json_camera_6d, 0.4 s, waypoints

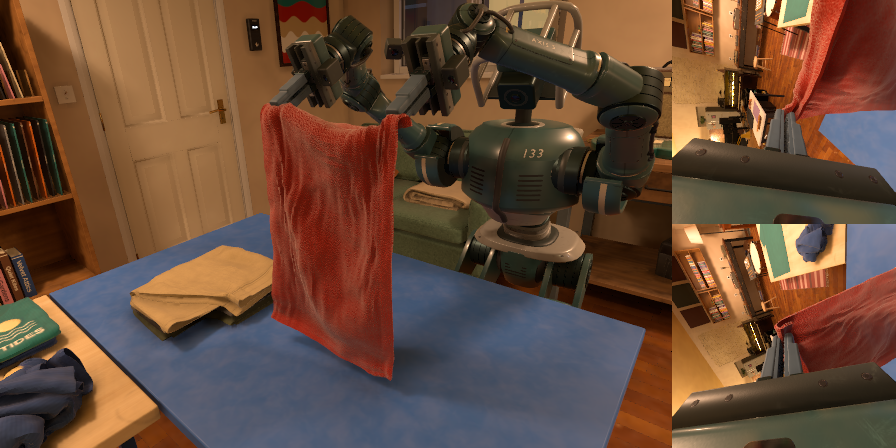R -89 -191 681, -57 70 -44, 35 68 64, 4. L 80 -142 543, -56 70 -44, 35 68 64, 3. Base. Camera 1311, -6 -93 -37
{"right": {"position": [-0.089, -0.191, 0.681], "rotation": [-0.748, -0.210, 0.630, 0.348, 0.684, 0.641], "gripper": 0.004}, "left": {"position": [0.080, -0.142, 0.543], "rotation": [-0.750, -0.208, 0.628, 0.347, 0.684, 0.642], "gripper": 0.003}, "base": [0.000, 0.000, 0.000]}

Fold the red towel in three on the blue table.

{"right": {"position": [-0.089, -0.192, 0.681], "rotation": [-0.748, -0.212, 0.629, 0.348, 0.681, 0.644], "gripper": 0.001}, "left": {"position": [0.080, -0.142, 0.543], "rotation": [-0.750, -0.209, 0.627, 0.350, 0.679, 0.645], "gripper": 0.006}, "base": [-0.001, -0.001, 0.000]}
